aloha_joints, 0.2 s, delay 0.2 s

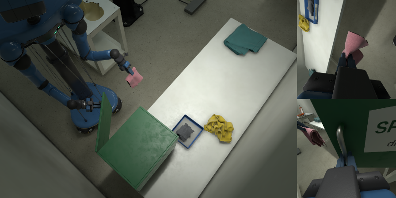R joints -16 -13 112 52 -50 -57, 457 35 991, 51 78 -36, 84 -55 0, 12. L joints 31 -16 138 6 -88 -98, 391 379 1016, 53 20 -82, -76 -30 -57, 9. Torso joints 757. Base. Camera 1229 -62 2608, -33 23 -92, 63 77 -3
[0.548, -0.272, 2.405, 0.109, -1.537, -1.715, 0.10, -0.279, -0.225, 1.952, 0.914, -0.875, -0.996, 0.13, 0.757, 0.000, 0.000, 0.000]

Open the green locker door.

[0.543, -0.270, 2.403, 0.105, -1.537, -1.715, 0.06, -0.044, -0.299, 2.009, 1.079, -1.125, -1.221, 0.09, 0.757, 0.000, 0.000, 0.000]
